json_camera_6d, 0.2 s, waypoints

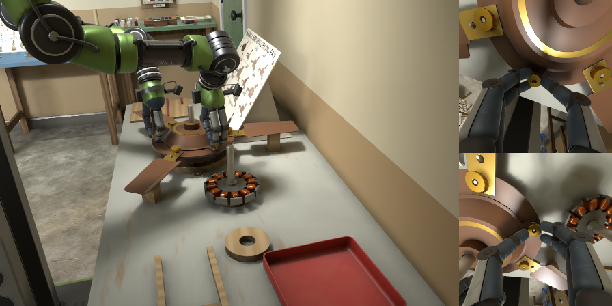R -40 -38 1036, 6 92 40, 47 32 -82, 17, tips 0 -19 144, 12 15 146, -12 14 146. L -200 -53 1098, -1 86 50, 45 45 -77, 11, tips 0 15 145, 12 -13 146, -12 -13 146. Base. Camera 526, -4 -89 -45
{"right": {"position": [-0.040, -0.038, 1.036], "rotation": [0.880, -0.238, 0.411, 0.471, 0.325, -0.820], "gripper": 0.017, "thumb": [0.000, -0.019, 0.144], "index": [0.012, 0.015, 0.146], "middle": [-0.012, 0.014, 0.146]}, "left": {"position": [-0.200, -0.053, 1.098], "rotation": [0.891, -0.223, 0.395, 0.454, 0.453, -0.768], "gripper": 0.011, "thumb": [0.000, 0.015, 0.145], "index": [0.012, -0.013, 0.146], "middle": [-0.012, -0.013, 0.146]}, "base": [0.000, 0.000, 0.000]}

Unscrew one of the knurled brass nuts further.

{"right": {"position": [-0.039, -0.039, 1.038], "rotation": [0.996, 0.000, -0.094, -0.085, 0.408, -0.909], "gripper": 0.015, "thumb": [0.000, -0.018, 0.144], "index": [0.012, 0.015, 0.146], "middle": [-0.012, 0.014, 0.146]}, "left": {"position": [-0.198, -0.053, 1.098], "rotation": [0.543, -0.395, 0.741, 0.840, 0.266, -0.474], "gripper": 0.000, "thumb": [0.000, -0.001, 0.137], "index": [0.012, -0.001, 0.141], "middle": [-0.012, -0.001, 0.140]}, "base": [0.000, 0.000, 0.001]}
